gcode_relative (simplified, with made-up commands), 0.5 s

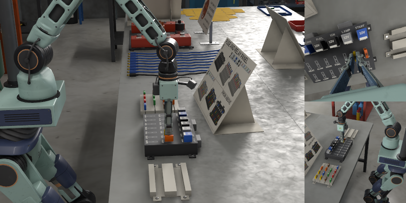R 481 -93 876, -1 0 -100, -1 -100 0, 8. Base. Camera 387 -1618 1558, 2 93 -36, 100 -4 -3

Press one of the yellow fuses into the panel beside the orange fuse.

G91 G1 X0.0 Y0.0 Z5.0 A0.0 B0.0 C0.0 S0.0
